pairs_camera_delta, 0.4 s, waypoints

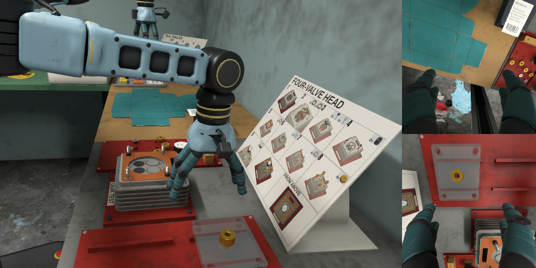R 11 98 552, -7 92 38, -97 2 -22, 112, tips 19 -66 131, 19 66 132, -19 66 131, -19 -66 131. L -205 -327 1067, -7 92 38, 48 37 -80, 112, tips 19 66 131, 19 -66 131, -19 -66 131, -19 66 131. Base. Camera 1213, 7 -92 -38

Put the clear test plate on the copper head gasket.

R: position x=+35 y=+64 z=-40 rotation rx=+0.3 ry=+0.5 rz=-0.2 thumb thumb_x=+0 thumb_y=+1 thumb_z=+0 index index_x=+0 index_y=+0 index_z=+0 middle middle_x=+0 middle_y=+1 middle_z=+0 ring ring_x=+0 ring_y=+1 ring_z=+0 | L: position x=+0 y=+0 z=+0 | base forward=+0 left=+0 turn_left=+0.0
